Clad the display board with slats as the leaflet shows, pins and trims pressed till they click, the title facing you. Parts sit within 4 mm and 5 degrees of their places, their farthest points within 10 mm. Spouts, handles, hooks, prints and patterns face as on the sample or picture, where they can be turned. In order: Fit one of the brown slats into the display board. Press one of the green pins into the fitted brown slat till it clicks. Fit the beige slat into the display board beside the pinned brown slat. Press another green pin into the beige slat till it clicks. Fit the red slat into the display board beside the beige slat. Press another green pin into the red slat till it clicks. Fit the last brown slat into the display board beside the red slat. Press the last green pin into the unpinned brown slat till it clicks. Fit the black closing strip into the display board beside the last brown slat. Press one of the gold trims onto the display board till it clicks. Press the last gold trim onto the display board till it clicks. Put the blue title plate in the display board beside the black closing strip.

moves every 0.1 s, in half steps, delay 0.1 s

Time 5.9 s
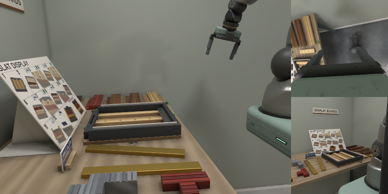C514 R589516513478595522597522505110e645426428

hold
R484496493
R463490484504500498500
R439490475506500496500
R420492468508500496500
R408494465508500496500
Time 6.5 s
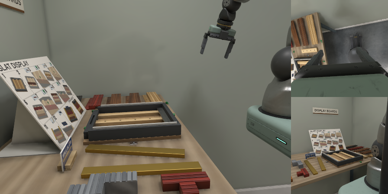C514 R579514509479595525598520505110e643426427

R406496461508500494500
R406500461508500496500
R406500461508498496500
R406500461508498496500
R404504463508500496500
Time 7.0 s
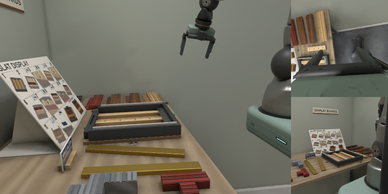C514 R553513499483593533599515507110e630423428

R406506463508500496500
R406506461508500496500
R406508461508500496500
R406512463508500496500
R408516463508500496500
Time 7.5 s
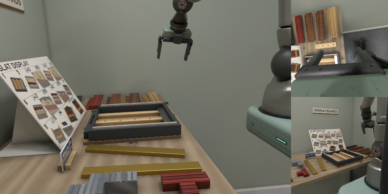C514 R527515488488591540599510508110e610423428

R410518463510498497500
R410526463510498495500
R412534465508500494500
R420548468508500496500
R429562470508500496500
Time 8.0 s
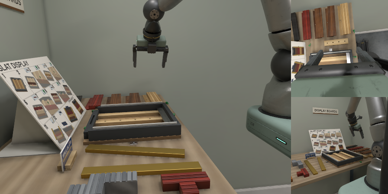C514 R502523478492587548600505509110e585428425

R443574477508500496500
R461582484508500496500
R478574491506498498500
R490556495506498498500
R496534498
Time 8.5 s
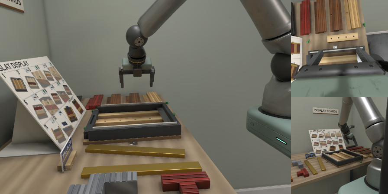C514 R490543473495584554600501509110e564439420

R500516500
R502506502
hold
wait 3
B500499500
B500492500
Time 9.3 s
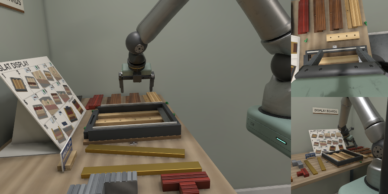C514 R490546473495583555600500509110e561441419

B500480500
B499467500
B498456500
B499447500
B499441501
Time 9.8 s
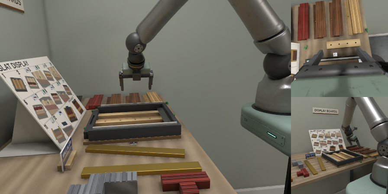C514 R489546486495583555600500509110e560441432

B499438501
B499439500
B498443500
B499449500
B499457500
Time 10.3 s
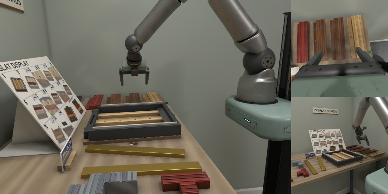C514 R486546519495583555600500509110e557441465

R498500498 B499468500
B500481500
hold
hold
hold
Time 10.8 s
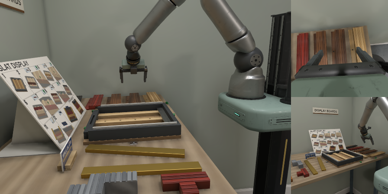C514 R484546534495583555600500509110e555441481

hold
hold
hold
R502518504500500500490
R504538508500500500464
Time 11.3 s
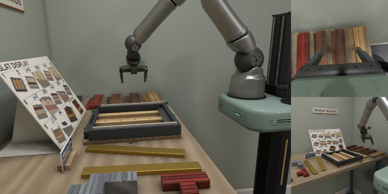C514 R484547534494583555600500510105e555441480

R504556508
R502562504500502500500
R500552500
R500536498
R500520500
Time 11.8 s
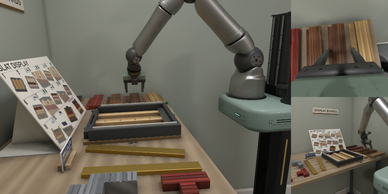C514 R484561535495583555600500508074e547448479

R500508500
R500502500
hold
hold
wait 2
R500522498
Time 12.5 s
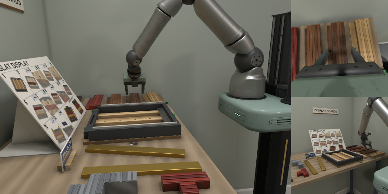C514 R484563535495583555600500509074e546449479

R500542496
R500542498
R500530500
R500516500
hold
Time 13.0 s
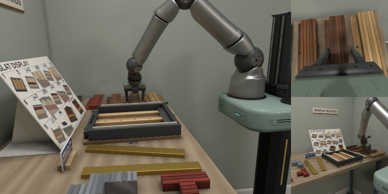C514 R485571535495583555600500508074e541454477

hold
R500500500500500500460
R500500500500500500460
R500500500500500500460
R500500500500500500490
R500500500500500500490
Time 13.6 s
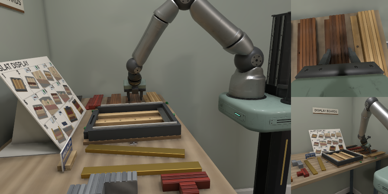C514 R484571535495583555600500509055e541454477

R500500500500500500490
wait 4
R500474494
R503448484
R512436463
R517438437
R522450417
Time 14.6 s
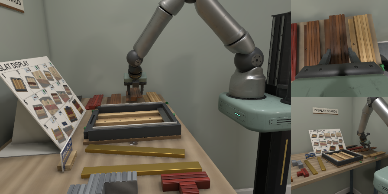C514 R486561529495583555600500509055e547448477

R527466407
R527480403
R527486399
R529492399500498500500
R527494399
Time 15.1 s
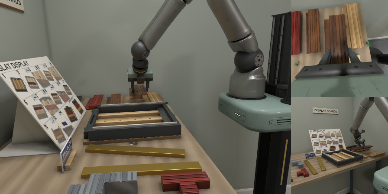C514 R494553502495583555600500509055e559440467

R529496399
R527496399e522498459
R527498399
R527500399
R527500401
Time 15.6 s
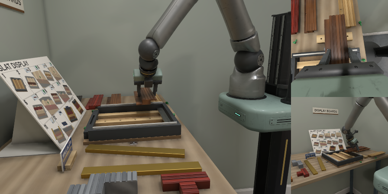C514 R502552474494583555600500510055e566439457

R527502401
R527504403
R527506409
R522510429
R513510453500498500500
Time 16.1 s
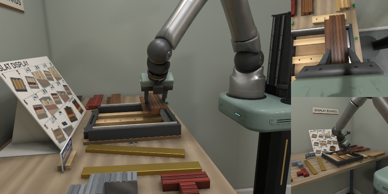C514 R509553448494583555600500510055e569441447

R505506476
R503502488
hold
hold
R500500500
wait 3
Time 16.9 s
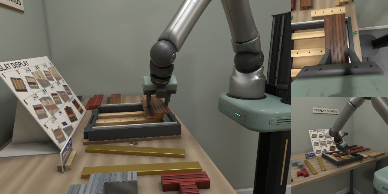C514 R510555443494583555599500510055e569443444

R500506500
R498516500
R498526500
R500532500
R500532500
R500530500500500498510
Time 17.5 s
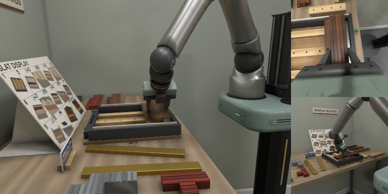C514 R510560443494583555599500510055e567445442

R500520500500500498506
hold
hold
hold
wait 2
R498494506501500490500
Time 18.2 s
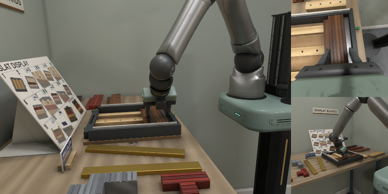C514 R510565443495583555599499510061e565448440

R497488512501500480500
R497488516503502478500
R499488514503500480500
R503492512501500488500
R511498515
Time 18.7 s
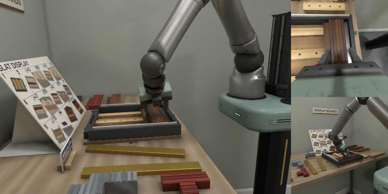C514 R510562446507582557598484510061e560449443

R520500509
R522500505
R514500503
hold
R498500500
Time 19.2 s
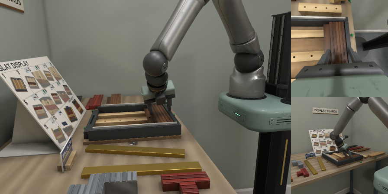C514 R514562448509582556598483510061e562447445

R494498498
R494498498
hold
hold
R501484510496500500500
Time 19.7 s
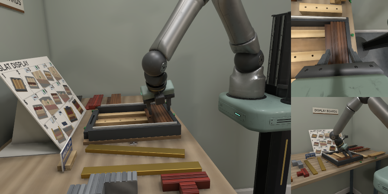C514 R513561448509582556598483510061e561447445

R503468522490498499500
R508470542478498497500
R513484561468498496492
R514492573464498496500
R516494575462498496491
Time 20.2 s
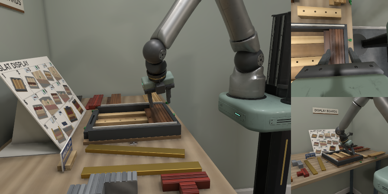C514 R514556457510590543598483514053e566439457

R514496575462498496500
R516498577462498498492
R516500577464496496500
R516500575464496496492
R514502575462498496500
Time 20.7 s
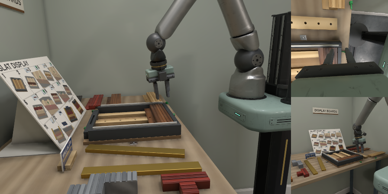C514 R519555478512599509597486522036e572431479

R514502575462498496492e497504558
R514504577464496496500
R516506575464496496497
R516508575462496496500
R514510575462496498500
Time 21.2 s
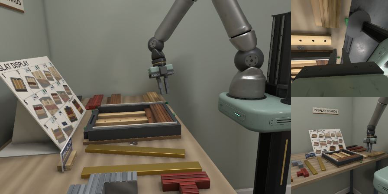C514 R523556498516595475596491528017e571433496

R514518571464496498500
R513524563466498496500
R510528543474498497500
R505526522482498499500
R502516508490498499500
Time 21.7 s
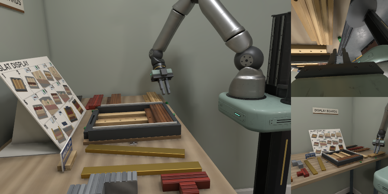C514 R526561516520582446595499532017e562443517

R502508504
hold
hold
hold
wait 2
R498522500498502500500
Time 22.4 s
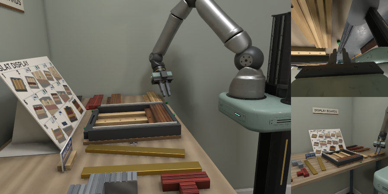C514 R527564517520579442594500533017e561446520

R498542500
R498542500
R500530500
R500516500
hold
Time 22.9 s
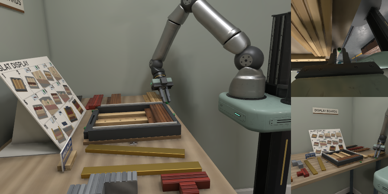C514 R526572517520578441595500532017e557451524

hold
R500500502500500500483
hold
hold
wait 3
R500484498508500500500
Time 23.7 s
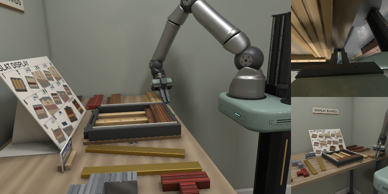C514 R526573517520579441595500532012e556451524

R498468498516502503500
R492462494526502505500
R486464491532504508500
R479468487536504508500
R473476485538504508500
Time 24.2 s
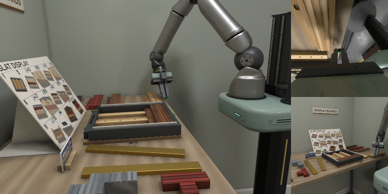C514 R525565516516589456595498530012e563441514

R467482480538502508500
R465486478536502508500
R463490480536504510500
R463494478538504508500
R465494478538504508500e496496430
